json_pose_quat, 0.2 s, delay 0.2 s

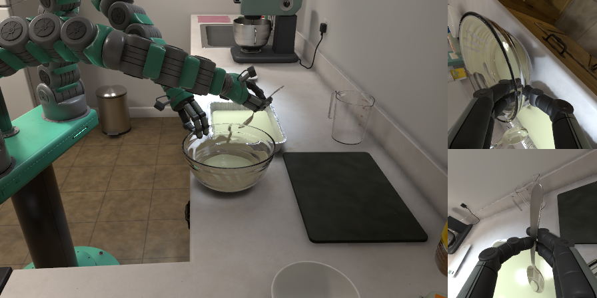R 861 52 180, 61 67 -43, 47 -74 -49, 0, tips 0 8 133, 12 14 148, -12 15 148. L 702 -60 96, 60 -29 -75, -59 47 -66, 1, tips 0 8 144, 12 -9 147, -12 -9 146. Camera 995 -954 597, -21 84 -51, 97 25 2
{"right": {"position": [0.861, 0.052, 0.180], "rotation": [0.345, -0.839, -0.111, -0.406], "gripper": 0.000, "thumb": [0.000, 0.008, 0.133], "index": [0.012, 0.014, 0.148], "middle": [-0.012, 0.015, 0.148]}, "left": {"position": [0.702, -0.060, 0.096], "rotation": [0.213, -0.426, 0.831, -0.286], "gripper": 0.001, "thumb": [0.000, 0.008, 0.144], "index": [0.012, -0.009, 0.147], "middle": [-0.012, -0.009, 0.146]}}

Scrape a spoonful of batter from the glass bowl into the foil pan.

{"right": {"position": [0.845, 0.071, 0.194], "rotation": [0.328, -0.757, -0.263, -0.500], "thumb": [0.000, 0.012, 0.132], "index": [0.012, 0.002, 0.143], "middle": [-0.012, 0.001, 0.141]}, "left": {"position": [0.701, -0.059, 0.097], "rotation": [0.215, -0.426, 0.829, -0.290], "gripper": 0.000, "thumb": [0.000, -0.007, 0.138], "index": [0.012, 0.016, 0.132], "middle": [-0.012, 0.018, 0.129]}}
